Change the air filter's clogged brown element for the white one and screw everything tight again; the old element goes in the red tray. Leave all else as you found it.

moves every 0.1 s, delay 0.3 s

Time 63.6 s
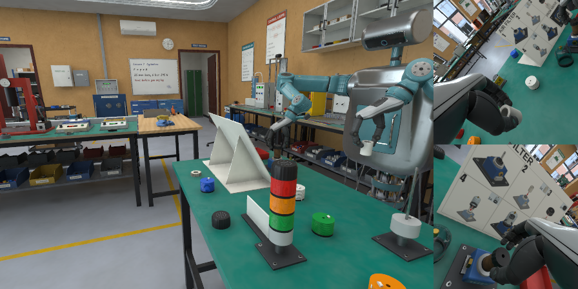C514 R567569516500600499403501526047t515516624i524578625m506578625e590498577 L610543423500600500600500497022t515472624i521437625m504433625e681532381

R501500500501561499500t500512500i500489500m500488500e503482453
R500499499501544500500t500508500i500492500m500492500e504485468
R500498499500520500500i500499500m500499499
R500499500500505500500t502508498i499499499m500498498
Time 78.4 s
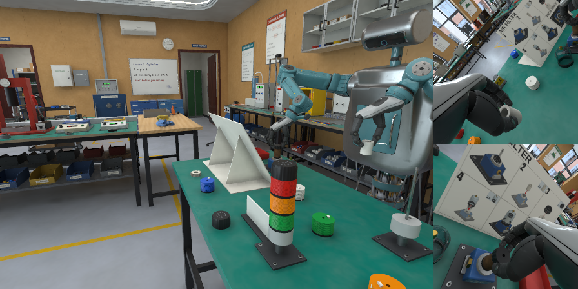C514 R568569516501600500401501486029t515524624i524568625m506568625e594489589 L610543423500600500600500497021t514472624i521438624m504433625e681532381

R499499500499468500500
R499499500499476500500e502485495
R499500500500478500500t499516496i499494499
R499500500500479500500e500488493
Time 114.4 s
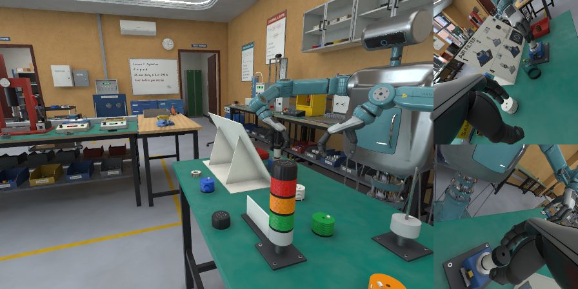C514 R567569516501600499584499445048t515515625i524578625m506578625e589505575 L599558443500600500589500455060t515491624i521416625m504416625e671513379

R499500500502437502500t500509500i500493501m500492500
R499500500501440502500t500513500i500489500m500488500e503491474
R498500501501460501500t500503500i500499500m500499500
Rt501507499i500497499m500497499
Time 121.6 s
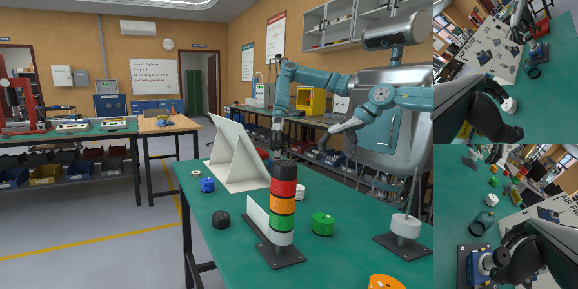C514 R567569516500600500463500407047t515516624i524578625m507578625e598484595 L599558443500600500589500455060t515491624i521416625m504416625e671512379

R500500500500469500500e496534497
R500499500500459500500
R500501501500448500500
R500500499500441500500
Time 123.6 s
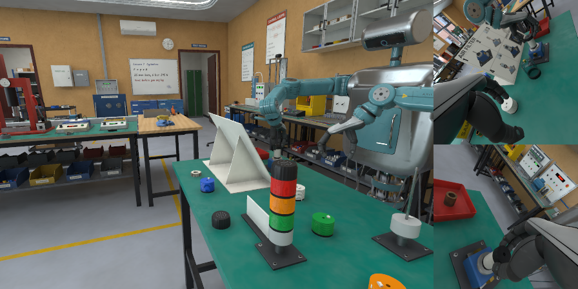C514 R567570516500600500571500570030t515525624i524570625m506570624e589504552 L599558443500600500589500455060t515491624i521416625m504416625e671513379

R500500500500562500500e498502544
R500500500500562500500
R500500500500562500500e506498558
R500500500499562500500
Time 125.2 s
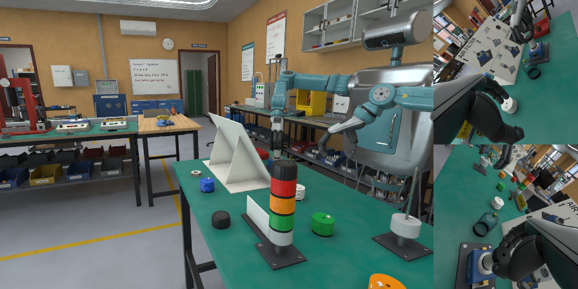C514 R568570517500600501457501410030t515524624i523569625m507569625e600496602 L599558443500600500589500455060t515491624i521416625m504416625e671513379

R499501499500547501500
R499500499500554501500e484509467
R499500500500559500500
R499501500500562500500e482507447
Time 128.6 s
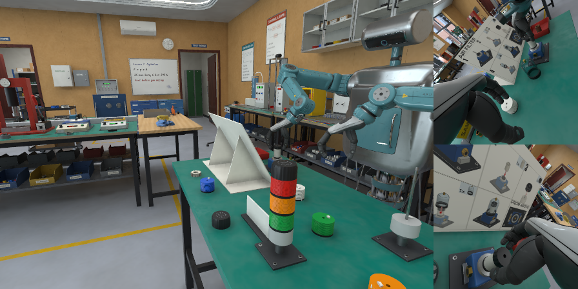C514 R567570516500600500405500530048t515516624i524578625m507579625e591487576 L599558443500600500589500455060t515491624i521416625m504416625e671513379

R500501501500445500500
R498500500499457500500e509490518
R498500500499471500500
R499499500499479500500
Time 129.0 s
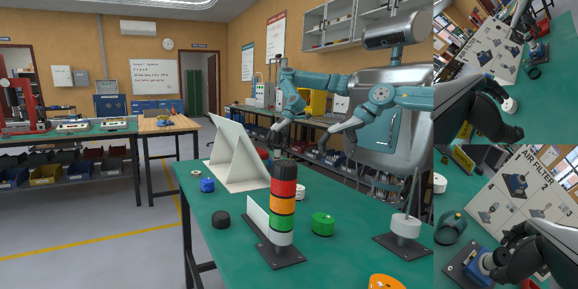C514 R568570516500600501415501447048t515516624i524578625m507579625e597489596 L600558443500600500589500455060t515491624i521416625m504416625e671513379

R500500500500480499500
R499500501500480499500
R498500500500481500500e499495494
R498500500500479501500
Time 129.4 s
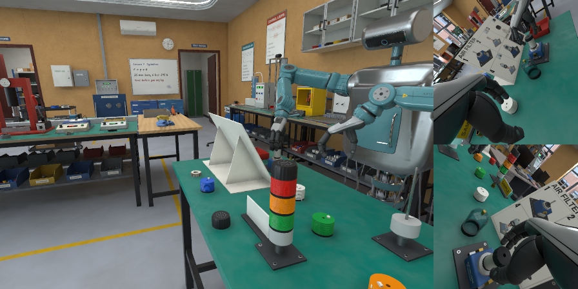C514 R568570516500600500445500416048t515516624i524578625m507579625e599483595 L599558443500600500589500455060t515491624i521416625m504416625e671512379

R500501500500476500500e499539517
R500500501500474500500e498543514
R500500501500473500500e498538507
R500500500500470500500e496534498
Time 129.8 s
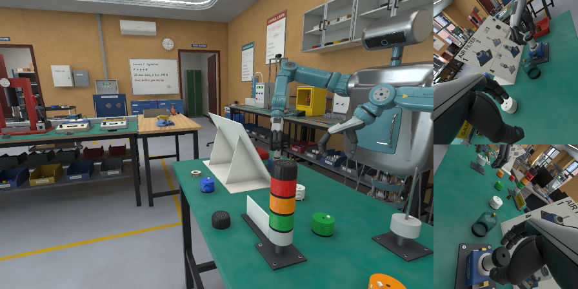C514 R567570516500600501472500404048t515516624i524578625m507579625e598488597 L599558443500600500589500455060t515491624i521416625m504416625e671512379

R500500500500459500500
R500500500500448500500
R500500499500441500500
R500500499500439500500e485508444
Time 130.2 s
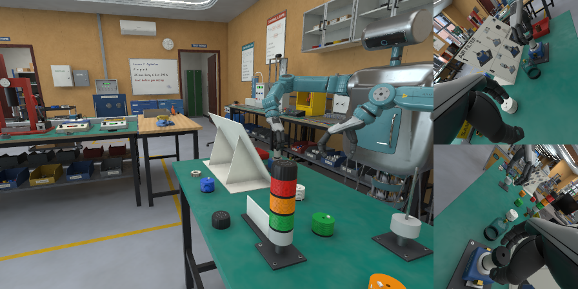C514 R567570516500600501514501401048t515516624i524578625m507579625e596503596 L599558443500600500589500455060t515491624i521416625m504416625e671513379

R500500499500438500500
R500500499501438500500e493498438
R500501500501438501500
R499499500501438502500t500503500i500497500m500497500e501491452
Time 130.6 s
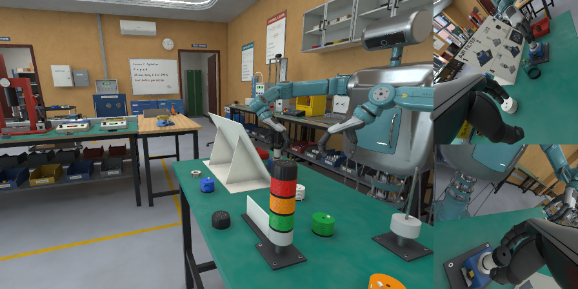C514 R567570516500600499583499445048t515516624i524578625m507579625e589507575 L599558443500600500589500455060t515491624i521416625m504416625e671512379

R499499500501438502500t500509500i500491500m500492500
R498499500502442502500t500512500i500488500m500488500
R499500500502463501500t500501500i500499500m500499500
Rt501505499i499498499m499498499
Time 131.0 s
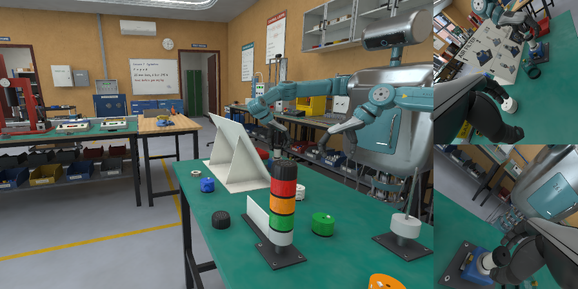C514 R568570516501600498595500530045t515517624i524577625m507577625e588505556 L599558443500600500589500455060t515491624i521416625m504416625e671512379

Rt501510498i499496499m499498499
R499500500500499501500t501516497i499492499m499492498
Rt501514497
R499500500500500501500t501514497i499492499
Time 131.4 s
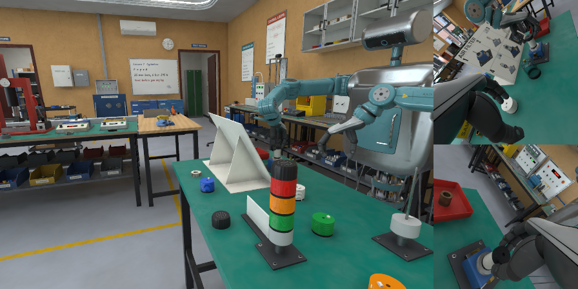C514 R568570516501600500574499567033t515523624i524571625m506571625e589505552 L599558443500600500589500455060t515491624i521416625m504416625e671513379

R500500501500514501500t501517496i499490498m500493498e499499503
R500500500500537501500t501518495i499490497m500492498
R500500500500554500500t502520494i499489497m500491497
R499500500499561500500e497503536
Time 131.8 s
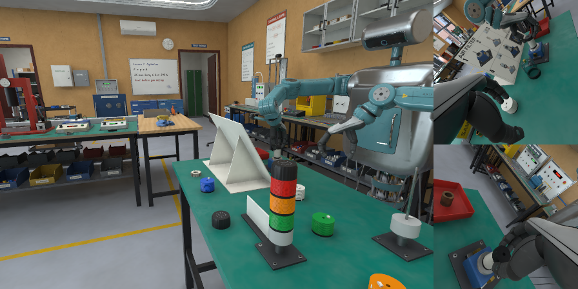C514 R567570516500600500574500567029t515525624i524569626m506569625e589504553 L599558443500600500589500455060t515491624i521416625m504416625e671513379

R500500500499562500500
R500500500500561500500
R500500500500561499500e507498558
R500500500499561500500
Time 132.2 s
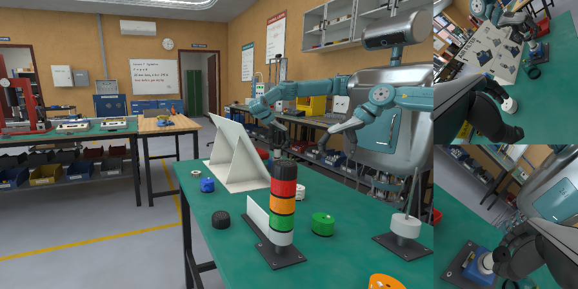C514 R567570516499600500600501496028t514526624i524569625m506569625e588506566 L599558443500600500589500455060t515491624i521416625m504416625e671513379

R500500500499560500500e515490556
R500500500499558500500
R500500499499553500500
R499500499499543500500e511482522
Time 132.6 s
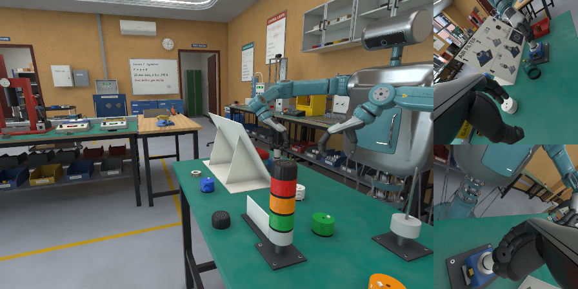C514 R567570517499600501560501420028t515525624i524568625m506568624e593504590 L599558443500600500589500455060t515491624i521416625m504416625e671513379

R499500499499534500500t504520495m500492498
R499500499500531500500
R500500500500530499500e503487503
R501501500500530499500e503501506
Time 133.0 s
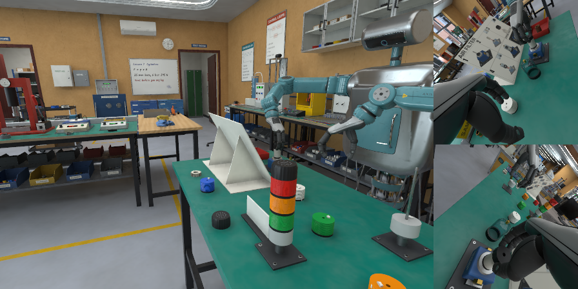C514 R567570517500600500495500400028t515525624i524568625m506568624e598497600 L599558443500600500589500455060t515491624i521416625m504416625e671512379

R500501499500531500500e502514507
R500501499500531500500
R500501499500534500500
R499501499500542500500
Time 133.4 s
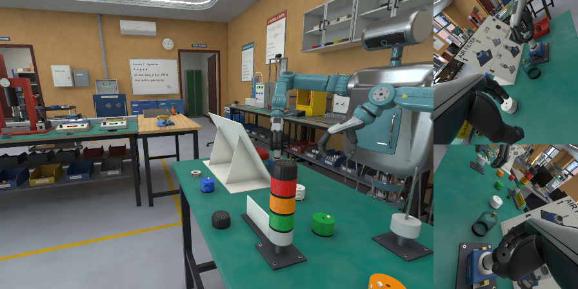C514 R568570517500600501454501411028t515525624i524568625m506568625e600496602 L599558443500600500589500455060t515491624i521416625m504416625e671513379

R499501499500550500500
R499501499500557500500e483509463
R499501499500561500500
R499501499501562501500e483508444
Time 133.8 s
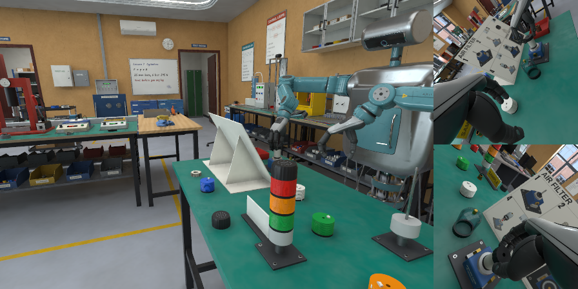C514 R568570516501600500415500448028t515525624i524568625m506568625e597501598 L599558443500600500589500455060t515491624i521416625m504416625e671513379

R499501499501562500500
R499501499501562500500e492501444
R500501500501562499500t506521494i498491498e496483444
R500501500502562499500e500471446
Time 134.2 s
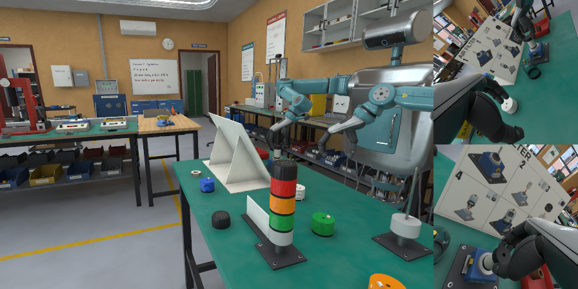C514 R567570516500600499405500530028t514524624i524567625m506568625e590505578 L600558443500600500589500455060t515491624i521416625m504416625e671513379

R500501500502560499500e503478453
R500500500501541500500t508521494e503489471
R500500500500518500500
Rt513521494m499490496
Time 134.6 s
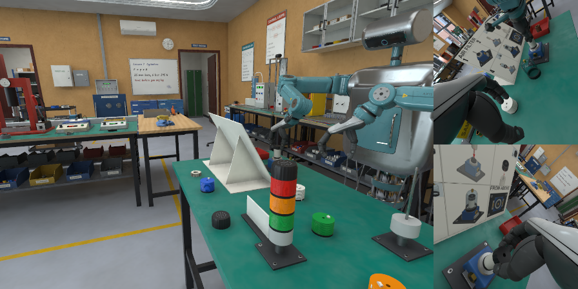C514 R567570516500600499463501593028t512525624i524567625m506569625e588496557 L600558443500600500589500455060t515491624i521416625m504416625e671513379

hold
hold
Rt508512498i499495499m500494499
Rt500501500i500499500m500499500
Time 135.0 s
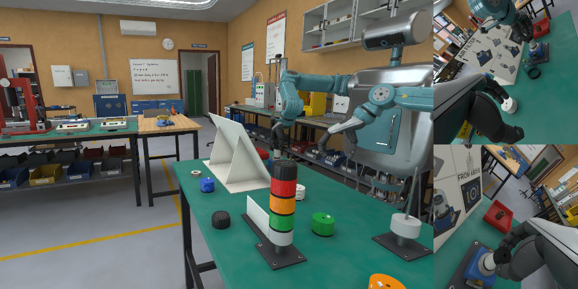C514 R567570516499600500487500599028t510525624i524567625m507569625e589495555 L599558443500600500589500455060t515491624i521416625m504416625e671513379

Rt500499500i500501500m500501500
Rt500499500i500502500m500502500
Rt501498500i500502500m500502500
Rt501498500i500503500m500503500
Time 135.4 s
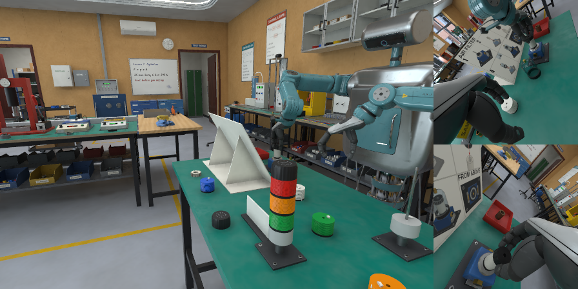C514 R567570516500600500487500599030t509524624i524568626m507570625e589495555 L599558443500600500589500455060t515491624i521416625m504416625e671513379

Rt503493500i499508500m500506500
Rt504494500i499507500m500504500
Rt504496500
Rt503499500i500501500
R500495500500494500500t502497500i500503500m500504500
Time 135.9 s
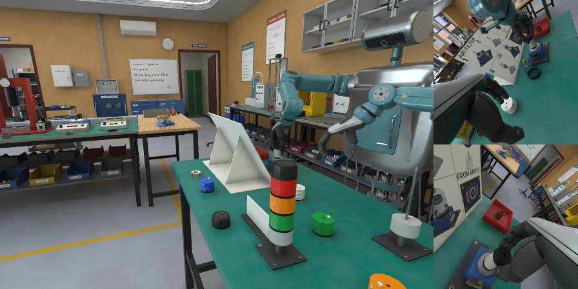C514 R567570516500600500488500599040t511519624i524574626m507575625e589495555 L599558443500600500589500455060t515491624i521416625m504416625e671513379

R500486500500482500500t501491500i500509500m500509500
R500480499500468500500t501488500i500512500m500512500
R502480496500456500500e503474518
R503486491500449500500
